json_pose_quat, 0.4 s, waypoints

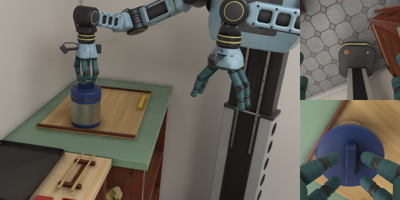R 431 -444 1043, -1 -1 -100, -42 -91 1, 25, tips 18 -20 131, 19 21 131, -19 21 131, -19 -21 131. L 473 83 1132, 0 0 -100, 0 -100 0, 112, tips 19 66 131, 19 -66 131, -19 -66 131, -19 66 131. Base. Camera 1269 403 1435, -77 -52 -36, -58 81 7
{"right": {"position": [0.431, -0.444, 1.043], "rotation": [0.004, 0.977, -0.215, -0.002], "gripper": 0.025, "thumb": [0.018, -0.020, 0.131], "index": [0.019, 0.021, 0.131], "middle": [-0.019, 0.021, 0.131], "ring": [-0.019, -0.021, 0.131]}, "left": {"position": [0.473, 0.083, 1.132], "rotation": [0.001, -1.000, 0.000, 0.001], "gripper": 0.112, "thumb": [0.019, 0.066, 0.131], "index": [0.019, -0.066, 0.131], "middle": [-0.019, -0.066, 0.131], "ring": [-0.019, 0.066, 0.131]}, "base": [0.000, 0.000, 0.000]}

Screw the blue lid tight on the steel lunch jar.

{"right": {"position": [0.431, -0.444, 1.048], "rotation": [0.002, 0.984, 0.178, 0.001], "gripper": 0.026, "thumb": [0.018, -0.021, 0.131], "index": [0.019, 0.022, 0.130], "middle": [-0.019, 0.022, 0.131], "ring": [-0.019, -0.022, 0.131]}, "left": {"rotation": [0.000, -1.000, 0.000, 0.000]}}
